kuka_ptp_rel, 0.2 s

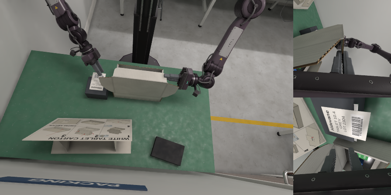R joints 25 67 -77 100 -6 -4 2, 425 -218 143, 47 48 -74, -86 5 -51, 28. L joints 46 45 -98 62 20 73 -51, 469 132 252, 0 -100 0, -34 0 94, 2. Torso joints 945. Base. Camera 865 -12 931, -37 8 -93, -7 99 11

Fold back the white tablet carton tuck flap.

R: PTP_REL {A1 5.51, A2 -1.65, A3 2.10, A4 -6.97, A5 -12.46, A6 11.87, A7 5.22}
L: PTP_REL {A1 -0.43, A2 -2.67, A3 -1.16, A4 -4.44, A5 5.11, A6 1.62, A7 -8.34}
L: GRIP(0.2)
